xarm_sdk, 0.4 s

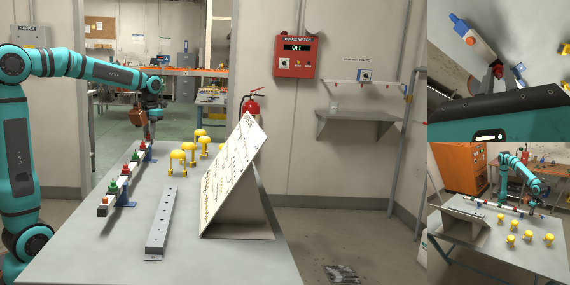R 346 437 93, 0 0 -100, 96 -29 0, 22. Camera 865 -1007 446, -16 96 -24, 98 17 4
arm.set_servo_cartesian([345.6, 436.8, 93.3, -179.9, 0.2, 73.3])
arm.set_gripper_position(166)

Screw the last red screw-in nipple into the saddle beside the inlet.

arm.set_servo_cartesian([345.1, 437.5, 92.2, -179.9, -0.3, 73.3])
arm.set_gripper_position(250)
